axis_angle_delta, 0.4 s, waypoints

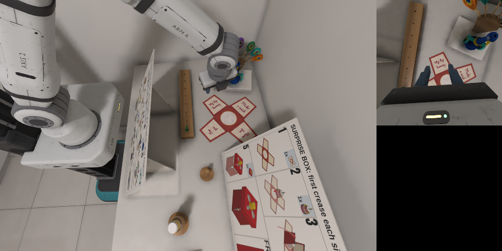R 570 131 121, -2 28 -96, 95 31 7, 45. Camera 504 -273 636, -6 44 -90, 100 -1 -7

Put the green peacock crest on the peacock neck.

position: -4.1 -4.4 -1.8; rotation: -0.22 -0.04 0.97 26.5
